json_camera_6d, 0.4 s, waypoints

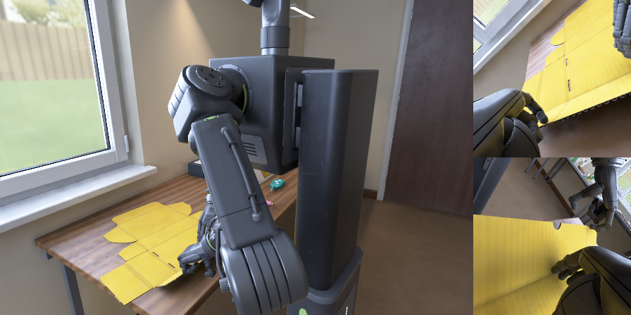R -80 276 927, -6 96 29, -19 27 -94, 80, tips 13 -7 104, 18 86 105, 3 86 105, -11 86 102, -23 84 88. L -107 312 732, -5 95 31, 95 14 -27, 32, tips 12 -9 91, 13 -69 91, 5 -37 62, -8 -33 56, -18 -33 50. Base. Camera 552, -1 -96 -29
{"right": {"position": [-0.080, 0.276, 0.927], "rotation": [0.980, 0.111, -0.163, -0.188, 0.275, -0.943], "gripper": 0.080, "thumb": [0.013, -0.007, 0.104], "index": [0.018, 0.086, 0.105], "middle": [0.003, 0.086, 0.105], "ring": [-0.011, 0.086, 0.102], "little": [-0.023, 0.084, 0.088]}, "left": {"position": [-0.107, 0.312, 0.732], "rotation": [0.305, -0.286, 0.908, 0.951, 0.141, -0.275], "gripper": 0.032, "thumb": [0.012, -0.009, 0.091], "index": [0.013, -0.069, 0.091], "middle": [0.005, -0.037, 0.062], "ring": [-0.008, -0.033, 0.056], "little": [-0.018, -0.033, 0.050]}, "base": [0.000, 0.000, 0.000]}

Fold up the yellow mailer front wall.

{"right": {"position": [-0.078, 0.277, 0.927], "rotation": [0.982, 0.108, -0.155, -0.179, 0.275, -0.945], "gripper": 0.080, "thumb": [0.013, -0.007, 0.105], "index": [0.018, 0.086, 0.105], "middle": [0.004, 0.086, 0.105], "ring": [-0.011, 0.086, 0.102], "little": [-0.024, 0.086, 0.087]}, "left": {"position": [-0.105, 0.313, 0.732], "rotation": [0.297, -0.286, 0.911, 0.954, 0.138, -0.267], "gripper": 0.032, "thumb": [0.013, -0.009, 0.090], "index": [0.013, -0.070, 0.091], "middle": [0.006, -0.037, 0.062], "ring": [-0.008, -0.033, 0.055], "little": [-0.017, -0.032, 0.050]}, "base": [0.000, 0.000, 0.000]}
